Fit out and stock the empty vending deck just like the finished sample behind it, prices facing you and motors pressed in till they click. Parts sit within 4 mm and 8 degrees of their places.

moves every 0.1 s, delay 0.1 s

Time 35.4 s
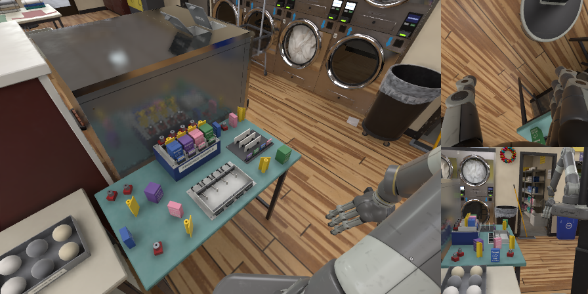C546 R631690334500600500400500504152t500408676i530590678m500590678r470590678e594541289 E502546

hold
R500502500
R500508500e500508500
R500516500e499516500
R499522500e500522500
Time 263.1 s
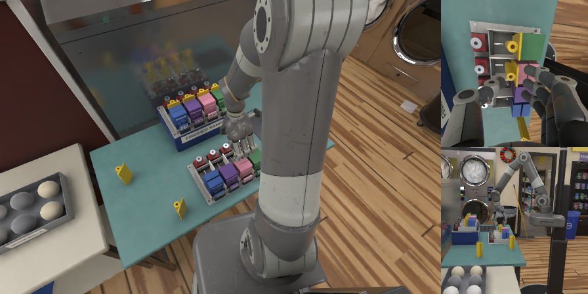C555 R519670364509599486553484417040t500467676i530530678m500530678r470530678e527527313 E486556

R486493486501472501500
R484496483501467501500r500502500
R483497484501467502500
R483498484501467502500
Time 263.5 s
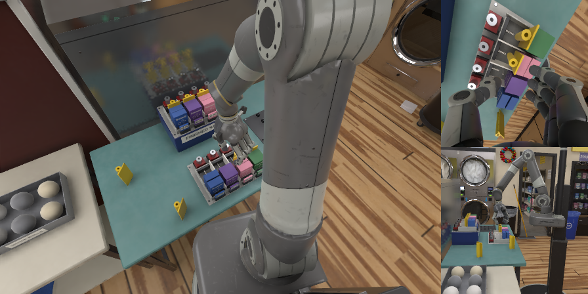C555 R514667359511599492579486440053t500461676i530537678m500538678r470537678e527523304 E486556

R484499484501466502500e503495486
R484499484500466502500
R484500483500467502500
R484500483500467502500
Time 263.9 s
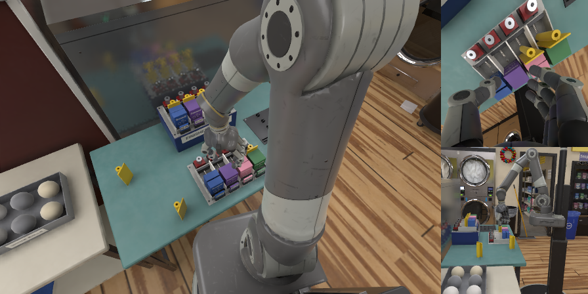C555 R506667351511599499599489494054t500461676i530537678m500538678r470537678e527521298 E486556

R484499484499467502500
R483499485499467502500
R484500484499466502500
R484500484498466503500
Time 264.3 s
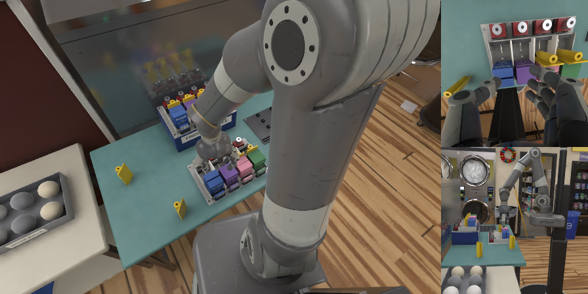C555 R499666344508600504589492544054t500461676i530537678m500538678r470537678e527519292 E486556

R484499483498467502500
R484499485498467502500
R484500485498466502500
R484500484498467501500
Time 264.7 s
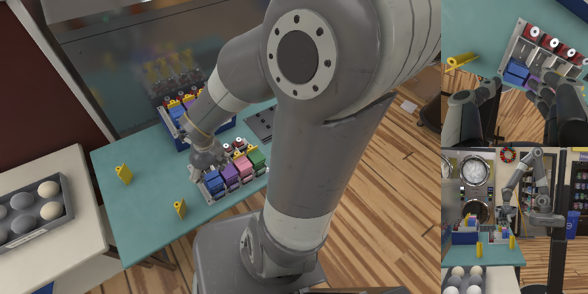C555 R491666337503600504556495583054t500461676i530537678m500538678r470537678e527518288 E486556

R484500484498467501500
R483500485497466501500
R484500485497466501500
R484499485497467500500
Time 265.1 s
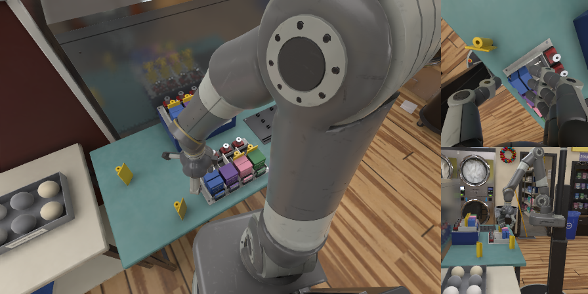C555 R484666330500600502507498600054t500461676i530537678m500538678r470537678e526518287 E486556

R484499484498467500500
R483500485498466500500
R483500485497466499500
R483500485497467499500
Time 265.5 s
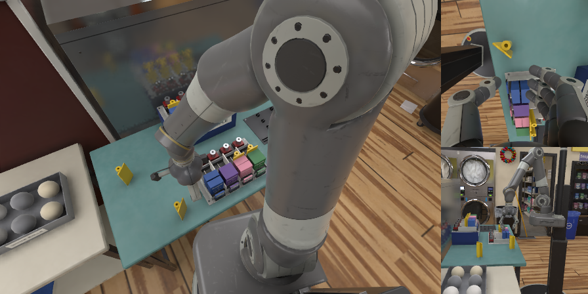C555 R477666323501600499456501590054t500461676i530537678m500538678r470537678e525518288 E486556

R483500484498467499500e498503511
R484501484498467499500
R484502485499467499500
R484504485499468499500
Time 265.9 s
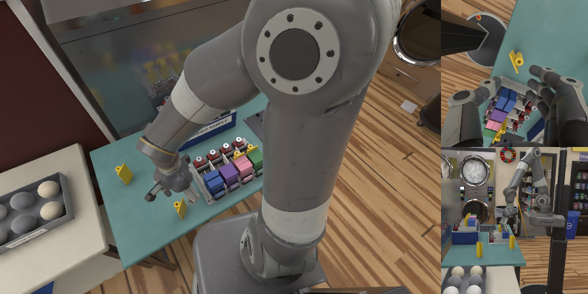C555 R469666316504600497417505556054t500461676i530537678m500538678r470537678e523519292 E486556

R485506486499471498500
R491509492499482499500
R497511497
R500508499500499500500
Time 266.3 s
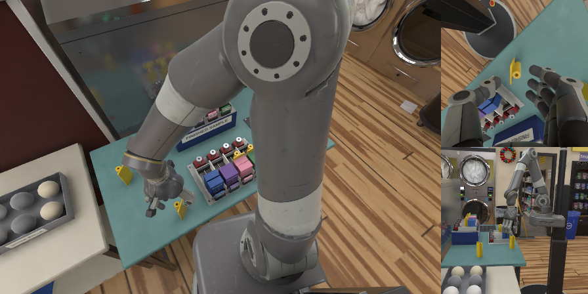C555 R464669311507600498403507524054t500461676i530537678m500538678r470537678e519522299 E486556

R500504500
hold
hold
hold
R500503500500501501500t500508500i500491500m500491500r500492500
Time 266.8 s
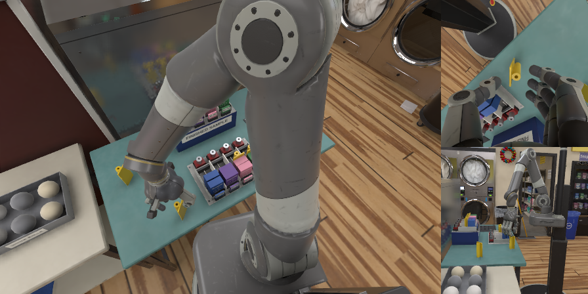C555 R464671311507600498403507524054t500461676i530537678m500538678r470537678e517523301 E486556

R499508501t500512500i500488500m500487500r500488500
R499511501t500512500i500488500m500487500r500488500
R499512501t500512500i500489500m500488500r500488500
R500512500t500502499i500498499m500498499r500498499
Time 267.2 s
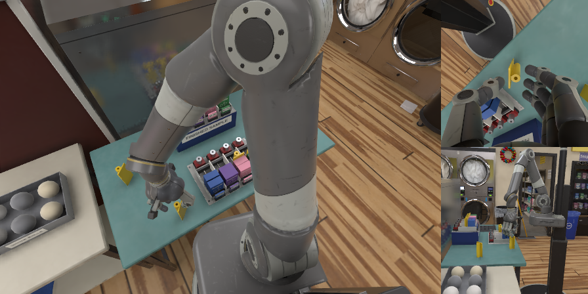C555 R464674311506600498403507525034t500470676i530527678m500527678r470528678e516524304 E486556

R501511499t500507498i500495499m500496499r500496499
R501508500t500501500i500499500r500499500
Rt500506499i500496500m500495499r500496500
R500501500m500494499
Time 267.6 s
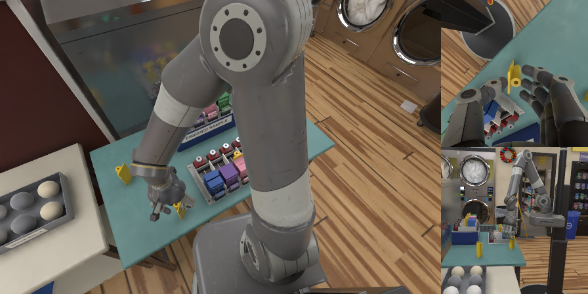C555 R464679311506600498403507525025t500475675i530522678m500523678r470522677e513526307 E486556

Rt500506498i500497499r500497499
Rt500506498i500498499m500493498r500498499
Rt500507498i500498499r500498499
R500499500t500507498m500492498
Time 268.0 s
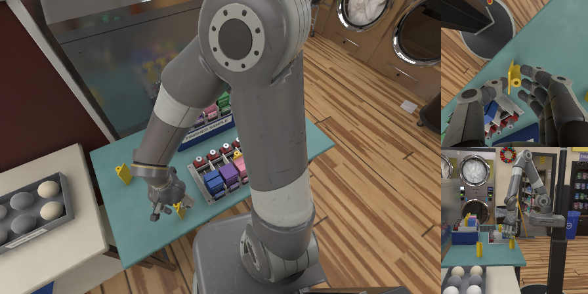C555 R464679311506600498403506525024t500476675i530519677m500523678r470519677e513526308 E486556

R500492500t500508498i500498500r500498500
R500484501t500508498m500491498
R504478505500502500500t500509497i500498499m500489497r500498499
R509475509500505500500t500509497i500497499m500487496r500497499
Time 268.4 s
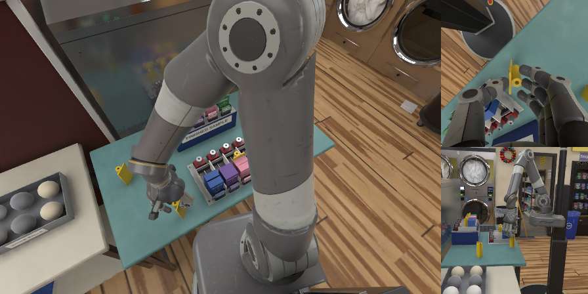C555 R464674312506600498403506525023t500478675i530517677m500524679r470517677e515525305 E486556

R514472516500508500500t500510497
R520470522500511500500t500509497
R524468528500514500500t500508497
R527468531500515501500t500506498i500501500m500489497
